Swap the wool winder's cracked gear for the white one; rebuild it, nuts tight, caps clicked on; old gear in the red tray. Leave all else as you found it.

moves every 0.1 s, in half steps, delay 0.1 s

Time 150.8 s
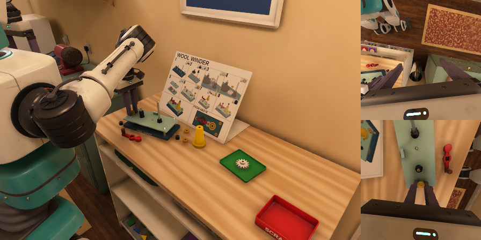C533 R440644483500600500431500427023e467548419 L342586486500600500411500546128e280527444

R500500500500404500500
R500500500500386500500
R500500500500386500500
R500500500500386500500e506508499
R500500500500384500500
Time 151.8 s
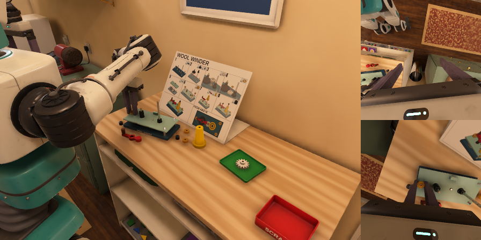C533 R440644483500600500594500467023e471554418 L342586486500600500411500546128e280527444

R500500500500386500500
R500500500500384500500
R500500500500384500500
R500500500500384500500e500504502
R500500500500384500500
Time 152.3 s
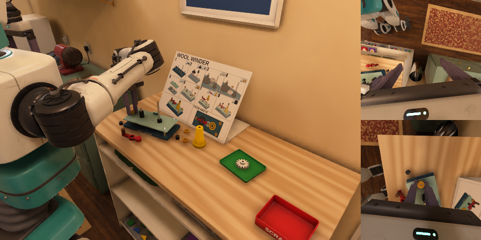C533 R440644483500600500565500576023e473558418 L342586486500600500411500546128e280527444

R500500500500384500500
R500500500500386500500
R500500500500386500500
R500500500500384500500
R500500500500384500500
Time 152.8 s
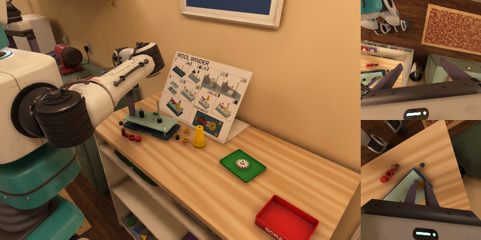C533 R440644483500600500473500596023e474560417 L342586486500600500411500546128e280527444

R500500500500384500500
R500500500500384500500
R500500500500394500510
R500500500500434500508
R500500500500476500500
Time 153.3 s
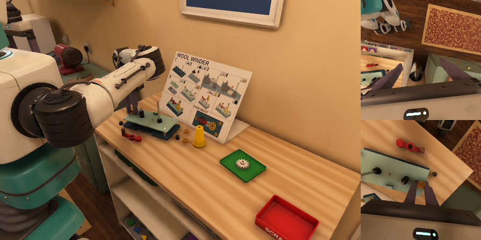C533 R440644483500600500404500528023e474562417 L342586486500600500411500546128e280527444

hold
hold
hold
R500500500500508500500
R500500500500548500500e495490503
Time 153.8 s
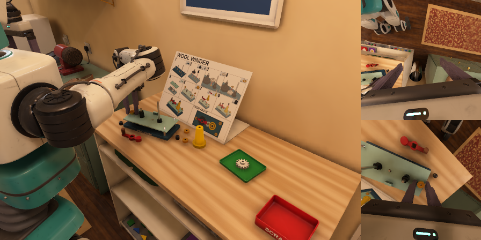C533 R440644483500600500403500524031e474562417 L342586486500600500411500546128e280527444

R500500500500592500500
R500500500500612500500
R500500500500616500500
R500500500500616500500
R500500500500614500500
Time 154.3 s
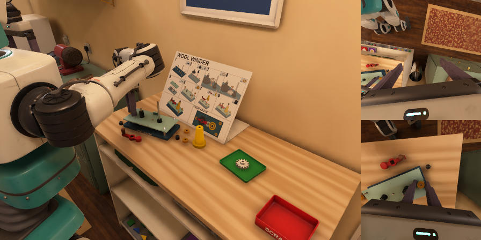C533 R440644483500600500468500595031e473560417 L342586486500600500411500546128e280526444

R500500500500614500500
R500500502500616500500
R500500500500616500500e496484499
R500500500500614500500
R500498500500614500500
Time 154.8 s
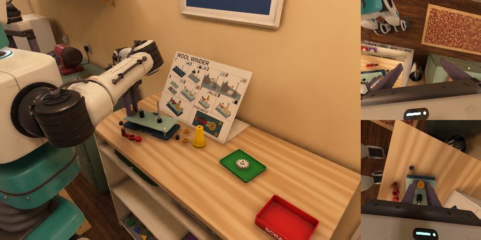C533 R440644483500600500569500572031e472557418 L342586486500600500411500546128e280527444

R500500500500616500500
R500500500500616500500
R500500500500616500500
R500500500500616500500
R500500500500614500500
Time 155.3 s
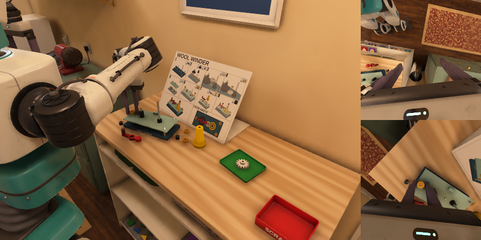C533 R440644483500600500598500482031e472555418 L342586486500600500411500546128e280527444

R500500500500614500500
R500500500500616498500
R498500500500616500500e487482504
R500500500500614500500
R502498500500614500500
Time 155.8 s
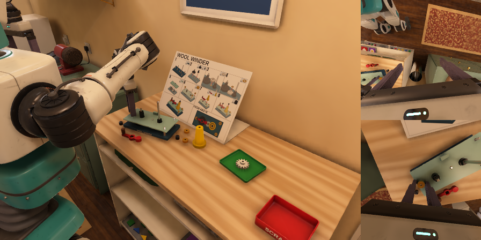C533 R440644483500600500530500405031e470552418 L342586486500600500411500546128e280527444

R500500500500616500500
R500500500500616500500
R498500500500608500469
R500500498500566500500
R500500500500524500500
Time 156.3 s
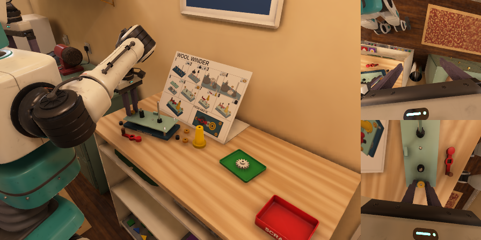C533 R440644483500600500432500426031e467548418 L342586486500600500411500546128e280527444

hold
hold
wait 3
R500500500500450500500
R500500500498402500500
R500500500498386500500
